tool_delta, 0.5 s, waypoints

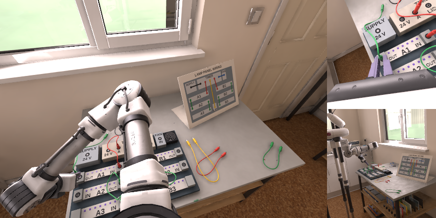R -351 592 241, -1 82 57, 100 0 2, 11. Base. Camera 668, 0 69 72, 100 0 0

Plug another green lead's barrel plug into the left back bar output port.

R491500511500500500489
